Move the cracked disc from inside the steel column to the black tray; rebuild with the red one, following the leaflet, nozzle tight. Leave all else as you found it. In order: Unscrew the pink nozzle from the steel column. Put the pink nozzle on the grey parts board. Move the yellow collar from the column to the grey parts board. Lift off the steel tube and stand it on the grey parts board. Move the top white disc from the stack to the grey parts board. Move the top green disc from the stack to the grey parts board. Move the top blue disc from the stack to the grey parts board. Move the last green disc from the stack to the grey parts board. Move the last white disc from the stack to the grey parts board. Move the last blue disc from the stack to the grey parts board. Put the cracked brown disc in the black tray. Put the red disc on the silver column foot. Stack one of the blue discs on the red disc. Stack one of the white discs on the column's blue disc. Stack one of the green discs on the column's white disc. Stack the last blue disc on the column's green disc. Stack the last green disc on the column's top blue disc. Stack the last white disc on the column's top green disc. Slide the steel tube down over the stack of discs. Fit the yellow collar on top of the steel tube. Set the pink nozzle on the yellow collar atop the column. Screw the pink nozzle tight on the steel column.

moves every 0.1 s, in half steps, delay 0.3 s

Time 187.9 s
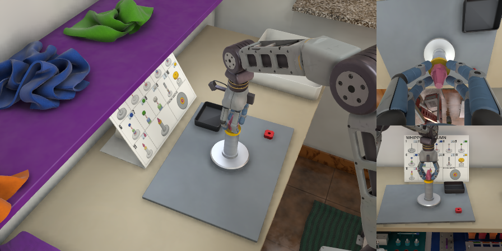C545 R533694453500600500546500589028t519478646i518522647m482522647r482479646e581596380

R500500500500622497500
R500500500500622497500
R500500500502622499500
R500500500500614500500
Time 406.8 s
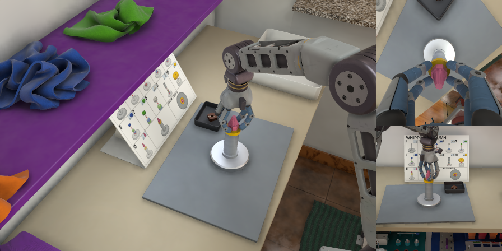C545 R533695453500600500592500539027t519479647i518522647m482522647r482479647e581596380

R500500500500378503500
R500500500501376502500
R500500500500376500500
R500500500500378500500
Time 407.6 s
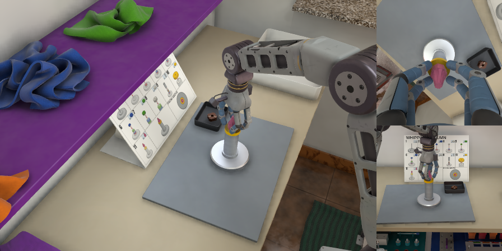C545 R533695453500600500442500581027t519479647i518522647m482522647r482479647e581596380

R500500500498378501500
R500500500498378501500
R500500500501378502500
R500500500501378502500
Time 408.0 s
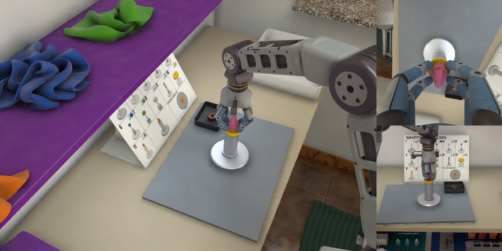C545 R533695453500600500400500505027t519479647i518522647m482522647r482479647e581596380

R500500500500378500500
R500500500500378500500
R500500500498378501500
R500500500498378501500
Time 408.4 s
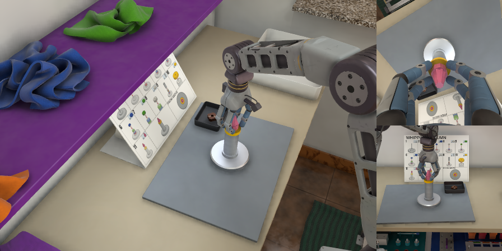C545 R533695453500600500433500426027t519479647i518522647m482522647r482479647e581596380

R500500500500386500500
R500500500500426500500
R500500500500472500500
hold
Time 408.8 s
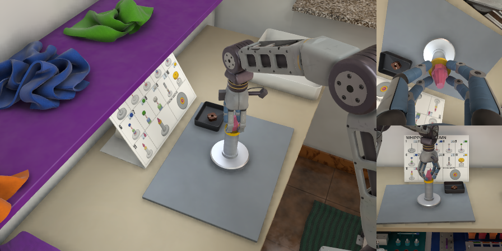C545 R533695453500600500515500401027t519479647i518522647m482522647r482479647e581596381

hold
R500500500500504500500t500505500i500497500m500496500r500503500
R500500500500506500500t500506500i500495500m500495500r500505500
R500500500500506500500t500506500i500495500m500495500r500505500
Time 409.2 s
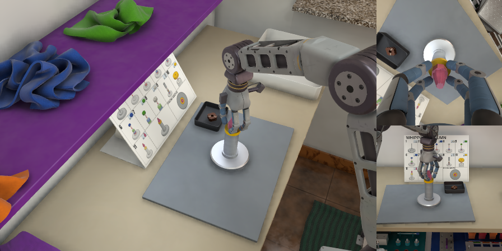C545 R533695453500600500537500407027t519479647i518522647m482522647r482479647e581596380

R500500500500506500500t500505500i500495500m500495500r500505500
R500500500500508500500i500495500m500495500r500505500
R500500500500516500500t500502499i500498499m500498499r500502499
R500500500500550500500t500506497i500493497m500492497r500507497
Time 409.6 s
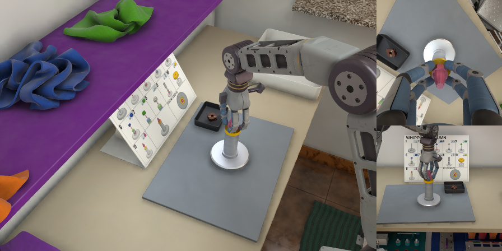C545 R533695453500600500533500406016t519485647i518517647m482517647r482483647e581596380

R500500500500590500500t500510496i500487495m500487495r500512495
R500500500502612499500t500511495i500485494m500484493r500514494
R500500500502616499500
R498498501500616500500
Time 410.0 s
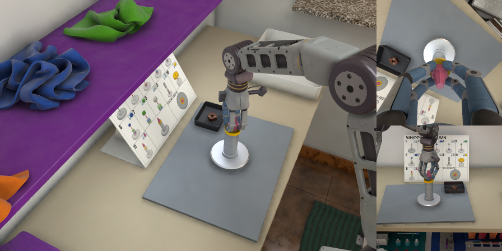C545 R533695453500600500507500400009t519488646i518513646m482514646r482488645e581596380

R498498501500616500500
R498498501499616498500m500486494
R498498501500616500500
R498498501502616499500
